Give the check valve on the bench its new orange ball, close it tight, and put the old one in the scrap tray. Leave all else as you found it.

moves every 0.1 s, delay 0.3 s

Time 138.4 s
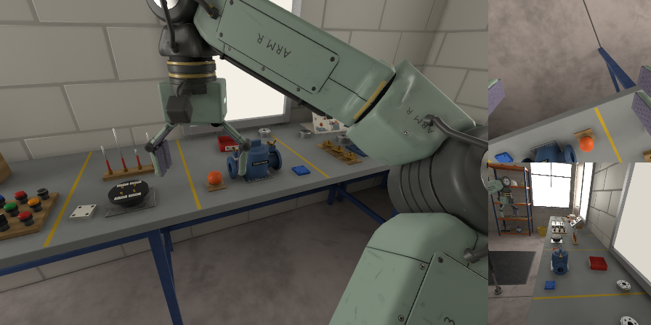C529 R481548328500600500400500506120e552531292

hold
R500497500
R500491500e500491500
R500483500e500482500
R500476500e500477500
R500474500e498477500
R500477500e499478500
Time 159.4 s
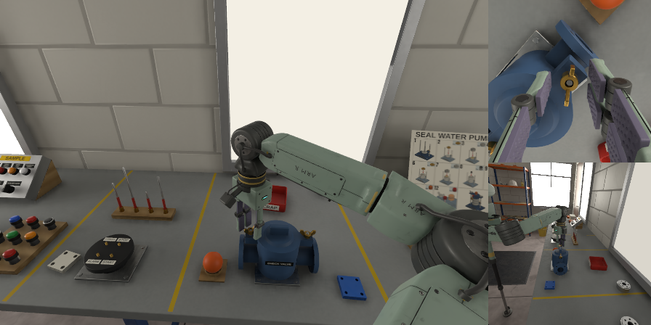C529 R503606354500600500434500575037e569560294

hold
hold
hold
R499488500
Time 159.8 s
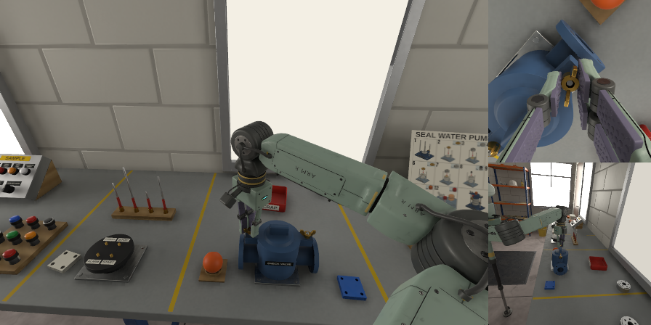C529 R503606354500600500434500575016e569560294

R498477502
R490473513500503500500
R480477525500506500500
R472488535500508500500
R469500538500508500500
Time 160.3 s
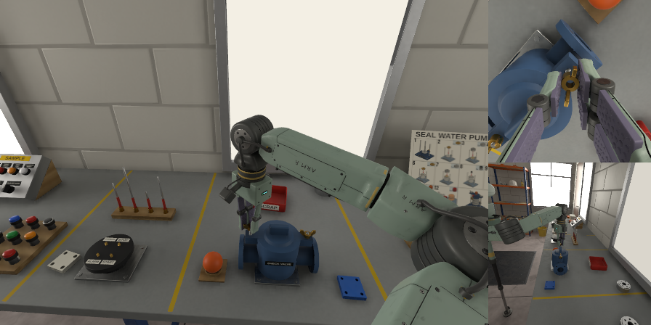C529 R503601354500600500434500575016e568557294

R471516536500508500500
R477530530501508500500
R486542519501508500500
R493550509501508500500
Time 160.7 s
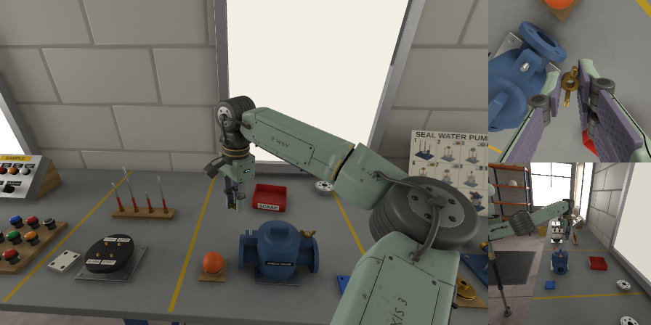C529 R492596368499600499442500581016e555554306

R498553502501507500500
R500551500501504500500
R501546499500502500500
R500537500
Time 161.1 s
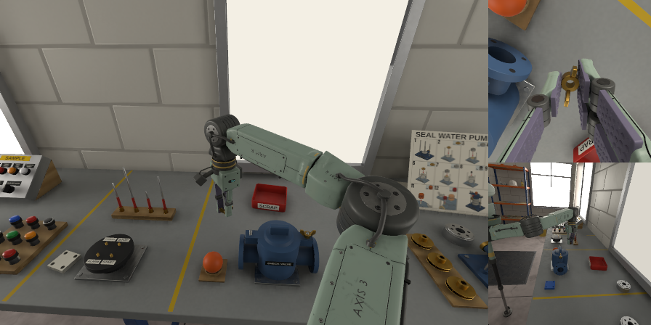C529 R485612377500600499452500588016e549561314

R500527500
R500519500
R501510500
R500504500
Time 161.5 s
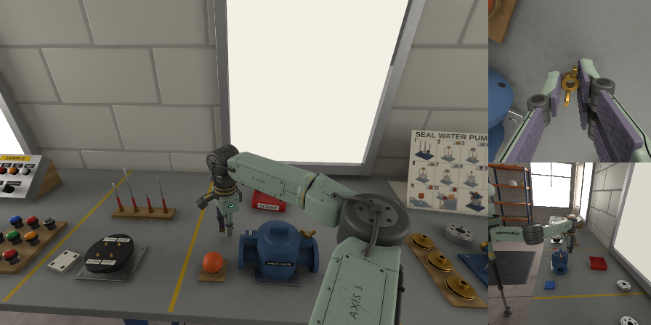C529 R485631377500600499455500590016e551569315

R500500500
hold
R500500500500500500510
hold
hold
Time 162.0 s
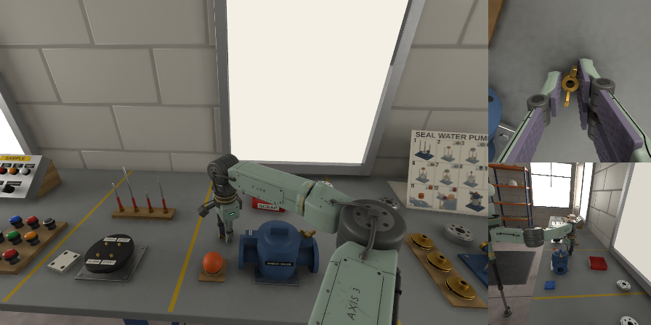C529 R485637377500600500455500589016e551572315

hold
R500498500
R500486500
R500472500500500500511
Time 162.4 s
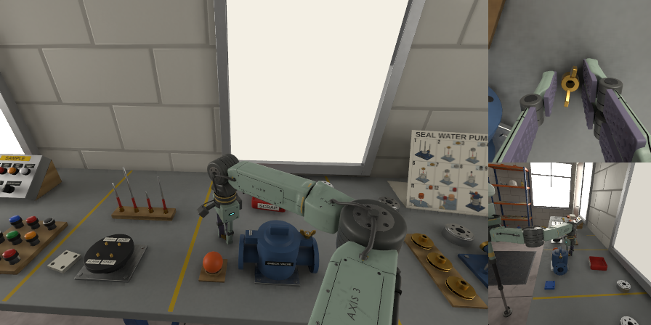C529 R485637377500600500455500589026e551572315

R500460500
R500455500500503500500
R500455500500516500500
R500460499500531500500
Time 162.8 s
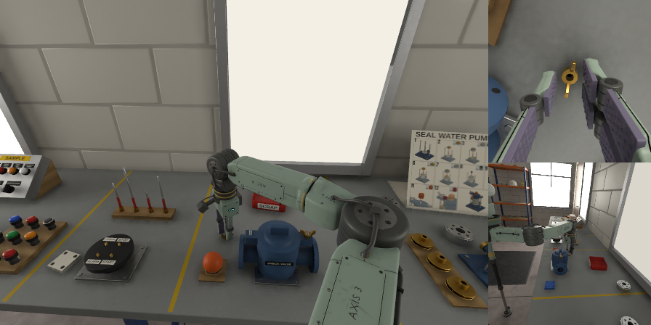C529 R485631377500600500455500589026e551569315

R502462499500542500500
R506463498499549500500
R512466495499552500500
R519472491500552500500e510484485
